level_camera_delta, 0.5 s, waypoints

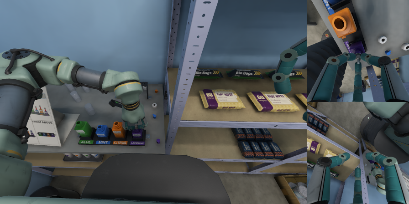R 227 129 117, 0 100 0, -100 0 -5, 45, tips 0 -31 147, 26 15 146, -26 15 146. L -78 478 273, 0 100 1, -14 -1 99, 15, tips 0 16 146, 13 -7 146, -14 -7 146. Base. Camera 1444, 0 76 65, 100 0 0

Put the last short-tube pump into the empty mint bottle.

R500500500500500500501i500500500m500500500 L466436573500511500509t500503501i504497501m497497501 B500500500
